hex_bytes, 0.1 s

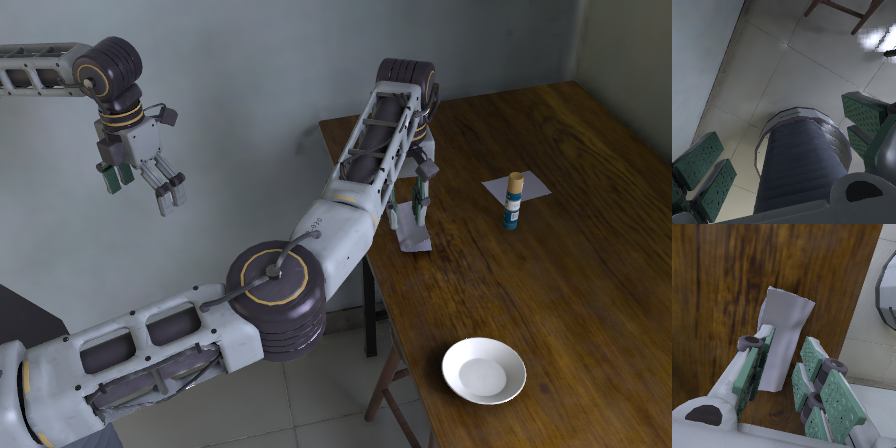R 76 668 841, 1 100 0, -100 1 -9, 31. L -353 621 851, 0 100 0, 84 0 -55, 112. Camera 719, -4 63 77, 100 6 0

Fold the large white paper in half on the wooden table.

804802854800800800B40800801800800800800000
